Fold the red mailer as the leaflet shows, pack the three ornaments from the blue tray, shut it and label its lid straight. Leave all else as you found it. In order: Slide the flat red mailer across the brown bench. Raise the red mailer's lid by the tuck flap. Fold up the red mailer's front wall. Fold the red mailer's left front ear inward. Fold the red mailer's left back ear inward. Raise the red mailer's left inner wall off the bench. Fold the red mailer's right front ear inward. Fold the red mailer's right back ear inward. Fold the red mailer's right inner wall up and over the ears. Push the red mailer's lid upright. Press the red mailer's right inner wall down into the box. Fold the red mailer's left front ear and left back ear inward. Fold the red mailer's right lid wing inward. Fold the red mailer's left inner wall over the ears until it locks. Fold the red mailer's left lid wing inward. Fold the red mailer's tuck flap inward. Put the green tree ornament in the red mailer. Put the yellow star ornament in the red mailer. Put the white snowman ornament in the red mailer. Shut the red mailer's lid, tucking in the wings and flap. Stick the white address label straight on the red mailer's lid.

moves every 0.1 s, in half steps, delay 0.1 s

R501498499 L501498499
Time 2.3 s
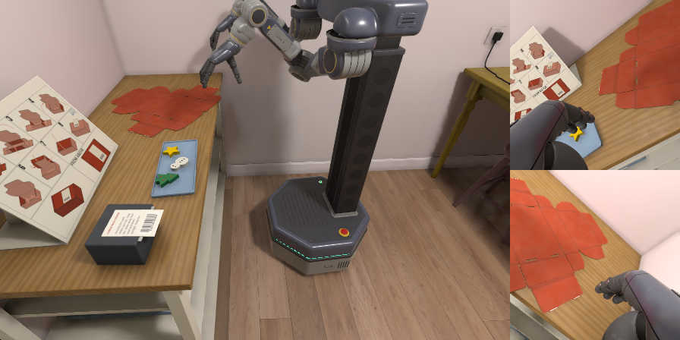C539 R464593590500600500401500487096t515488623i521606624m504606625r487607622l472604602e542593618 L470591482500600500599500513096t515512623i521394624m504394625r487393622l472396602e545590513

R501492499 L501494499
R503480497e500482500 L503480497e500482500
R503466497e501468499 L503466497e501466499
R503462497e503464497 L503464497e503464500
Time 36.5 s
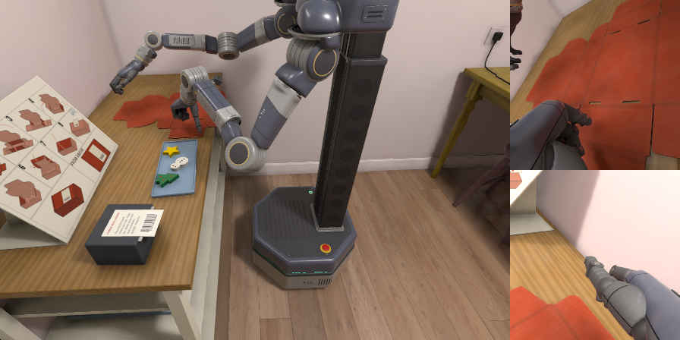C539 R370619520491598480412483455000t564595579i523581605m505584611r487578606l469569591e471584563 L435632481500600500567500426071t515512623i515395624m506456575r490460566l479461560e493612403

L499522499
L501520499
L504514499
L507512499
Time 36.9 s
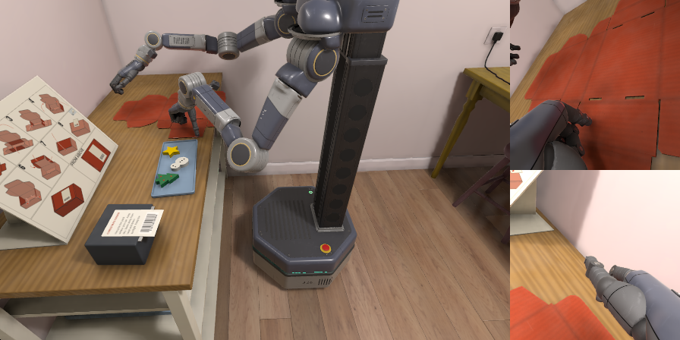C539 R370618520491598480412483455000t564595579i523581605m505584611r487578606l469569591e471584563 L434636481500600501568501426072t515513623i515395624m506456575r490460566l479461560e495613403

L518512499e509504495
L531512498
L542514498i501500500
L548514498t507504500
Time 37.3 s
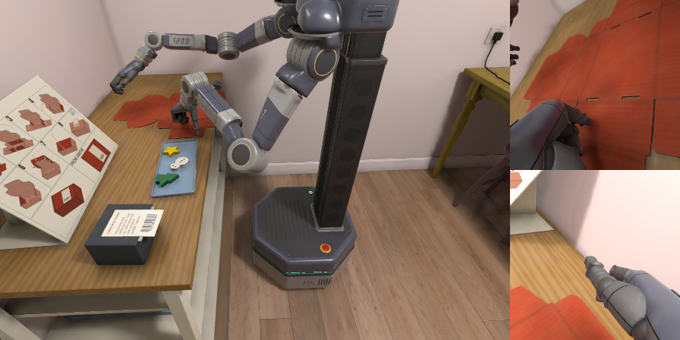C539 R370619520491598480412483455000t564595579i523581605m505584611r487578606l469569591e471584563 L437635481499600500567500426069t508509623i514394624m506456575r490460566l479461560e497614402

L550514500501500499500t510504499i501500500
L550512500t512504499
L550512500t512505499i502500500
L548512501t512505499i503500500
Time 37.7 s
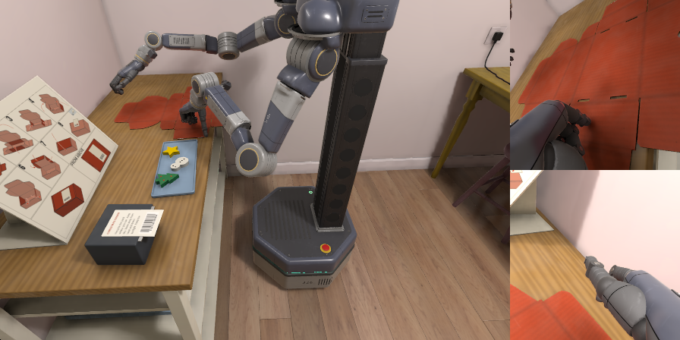C539 R370619520491598480412483455000t564595579i523581605m505584611r487578606l469569591e471584563 L446636481499600500568500426069t511510623i514395624m506456575r490460566l479461560e503618402

L542512501t511505499
L535512502t510505499
L524512502t509505499i503498500
Lt509504499i504497500
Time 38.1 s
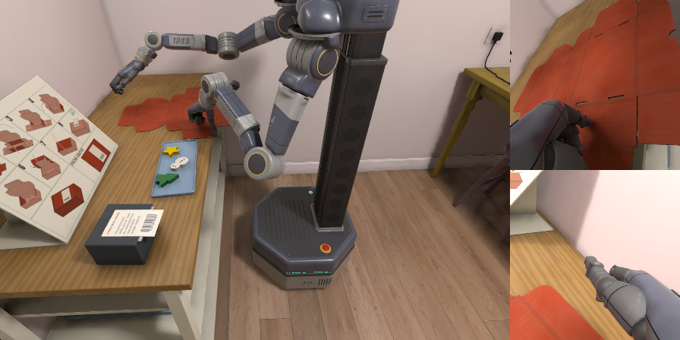C539 R370619520491598480412483455000t564595579i523581605m505584611r487578606l469569591e471584563 L452636481499600500568501426071t515512623i514396624m506456575r490460566l479461560e507620403

Li503497499
hold
R501502499499502501500 Lt508504499
R493522496501506507500
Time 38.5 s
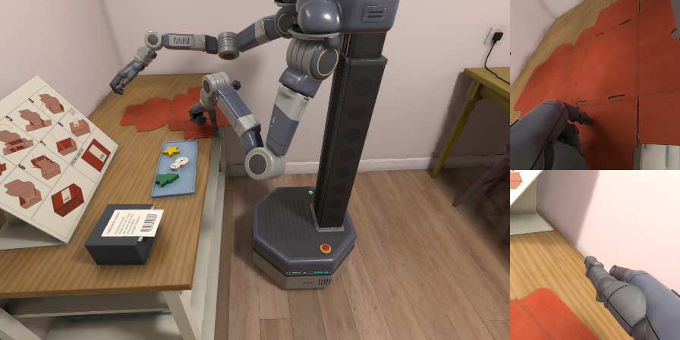C539 R370619520491598480412483455000t564595579i523581605m505584611r487578606l469569591e471584563 L452636481500600500567500426072t516512623i515394623m506456575r490460566l479461560e507620403

R482544493504510516500 L510508502
R476560490505514523500 L510498502
R475564488507516524500 L510488502t507505498
R480558488505512520500 L507484502
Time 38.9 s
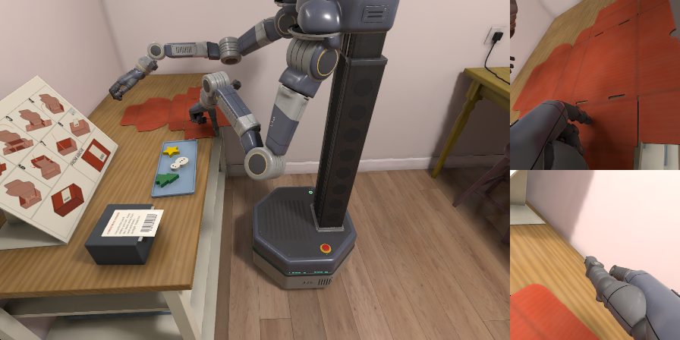C539 R365630519477596484412473462000t564595579i523581605m505584611r487578606l469569591e473592560 L453635481501600500567499426075t522515622i517393623m506456575r490460566l479461560e506620403

R489548491504508513500e503516483 L503488500t495498501i499501501
R497538497501504507500 L501494499t493496502i498501501
R503530500500502503500 Lt494496501
R513518502 Lt497498500
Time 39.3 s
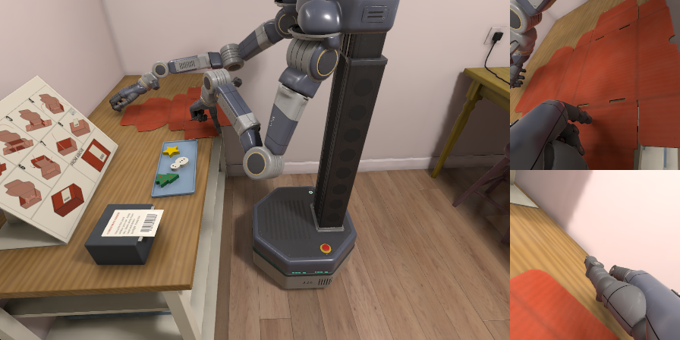C539 R362640518469594487412466466000t564595579i523581605m505584611r487578606l469569591e474596557 L453633481500600500567500426073t518513623i516394624m506456575r490460566l479461560e505619403

R521508505 Lt498500500
R524502510501502501500
R525500515500506500500
R527500516500506500500
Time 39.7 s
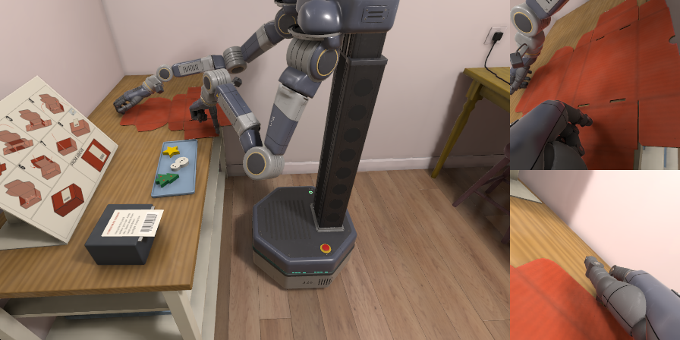C539 R365642519468594488412466467000t564595579i523581605m505585611r487578606l469569591e479599561 L453633481500600500567500426072t515513623i516396624m506456575r490460566l479461560e505619403

R525500518500506500500
R522500517500508500500
R522500517500508500500
R524500519501506499500m501499500
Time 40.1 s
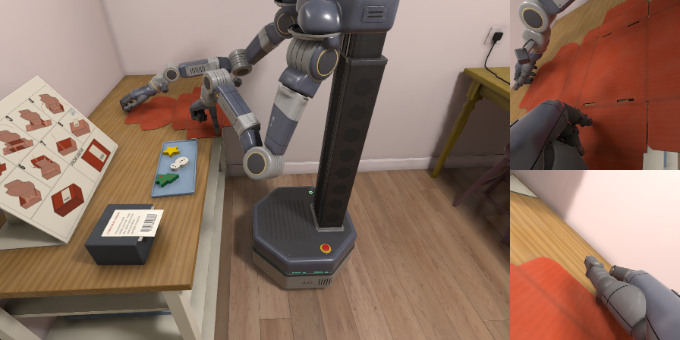C539 R370642523467594490410465473000t564595579i523581605m505585611r487578606l469569591e484603564 L453633481500600500567500426071t515512623i516396624m506456575r490460566l479461560e505619403

R524500519501506499500
R519500515500506500500
R513498510499504499500m500498500 L500502500
R501496504 L500510500
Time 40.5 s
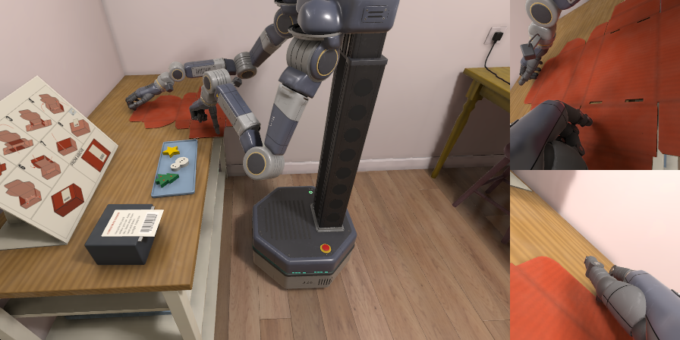C539 R374642527467594491409465476000t564595579i523581605m506585611r487578606l469569591e489606565 L453633481500600500567500426071t515512623i516396624m506456575r490460566l479461560e505619403

R492492497500498497500 L500516500
R488488487497490491500m499499500 L499516499
R485484481495482486500m499500500e456450503 L499512499
R484484477495476480500m500501500 L499512499i499498499
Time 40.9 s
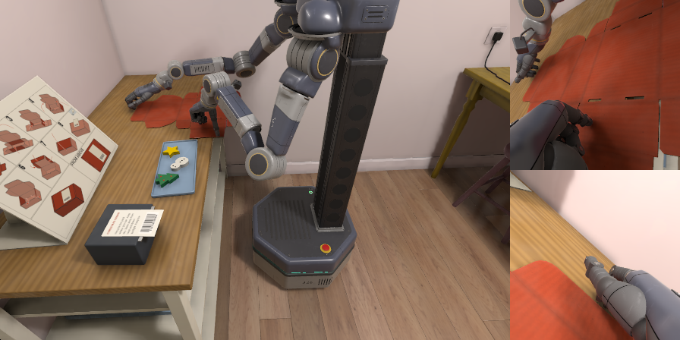C539 R373640526472595488409470473000t564595579i523581605m505583611r487578606l469569591e483600566 L453635481500600501567501426072t515513623i516396624m506456575r490460566l479461560e507620403

R485486478493474479500m500501500
R488486479492476483500 Lt500498501i499497499
R492490483495482489500 Lt500497501
R497494489499490493500 Li500496498
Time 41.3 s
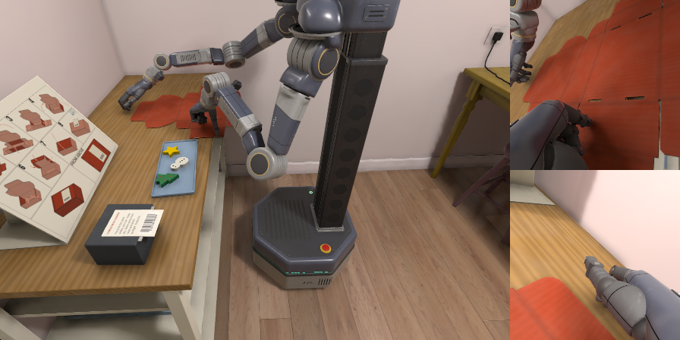C539 R370637521489597480412481457000t564595579i523581605m505584611r487578606l469569591e473591560 L453636481500600501567501426073t515514622i515396624m506456575r490460566l479461560e507620403

hold
Lt500497501
Lt499496501i499495498
hold
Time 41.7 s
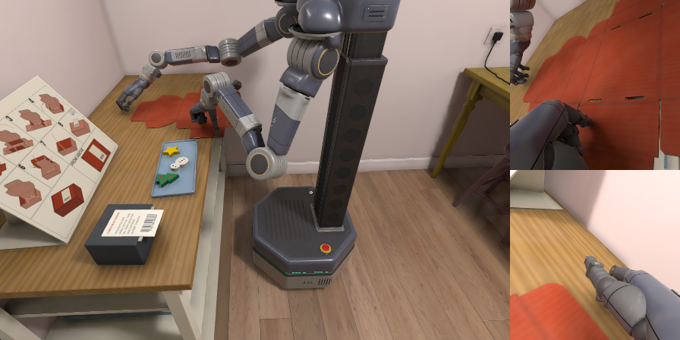C539 R370637520491598480412483455000t564595579i523581605m505584611r487578606l469569591e472590559 L453636481500600501567501426073t515514622i515396624m506456575r490460566l479461560e507620403

hold
R500500500 Lt500495502i500495498
hold
hold
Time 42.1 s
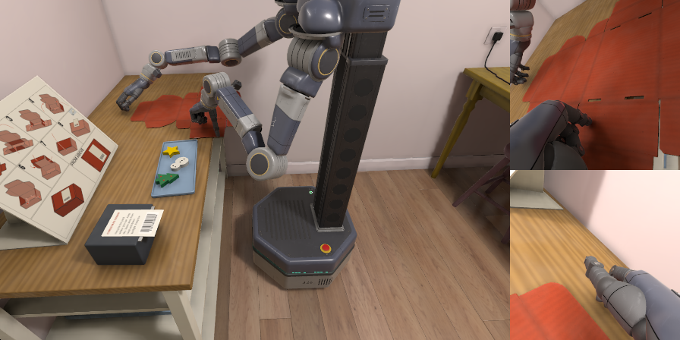C539 R370637520491598480412483455000t564595579i523581605m505584611r487578606l469569591e472590559 L453636481500600501567500426073t515513623i515395624m506456575r490460566l479461560e507620403

Li499495498
hold
hold
R501500499 L501510499500500506500t499495502
R500500497 L503510497498500510500e520508498
